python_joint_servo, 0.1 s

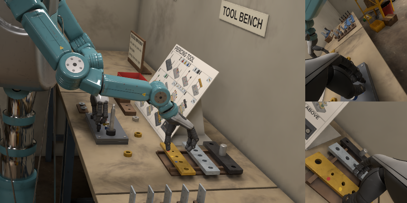R joints 42 31 -35 59 48 -47 -6, 595 -321 891, 0 0 -100, 97 23 0, 57, tips 15 11 125, 24 83 125, 6 83 125. L joints 37 8 -79 97 23 -60 21, 310 -116 887, 0 0 -100, -47 88 0, 17, tips 15 -31 124, 24 -63 125, 6 -63 125. Torso joints 430. Base. Camera 325 -1789 1520, 10 95 -31, 99 -7 12
right.servo_j([0.728, 0.546, -0.618, 1.024, 0.835, -0.821, -0.104])
right.gripper.move(0.057)
right.move_thumb(0.015, 0.011, 0.125)
right.move_index(0.024, 0.083, 0.125)
right.move_middle(0.006, 0.083, 0.125)
left.servo_j([0.647, 0.143, -1.385, 1.686, 0.396, -1.043, 0.370])
left.gripper.move(0.017)
left.move_thumb(0.015, -0.031, 0.124)
left.move_index(0.024, -0.063, 0.125)
left.move_middle(0.006, -0.063, 0.125)
torso.move(0.430)
base.move(0.000, 0.000, 0.000)

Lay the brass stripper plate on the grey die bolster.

right.servo_j([0.730, 0.544, -0.619, 1.021, 0.835, -0.821, -0.106])
right.gripper.move(0.058)
right.move_thumb(0.015, 0.010, 0.124)
left.servo_j([0.641, 0.142, -1.389, 1.667, 0.392, -1.026, 0.366])
left.gripper.move(0.016)
left.move_thumb(0.016, -0.031, 0.124)
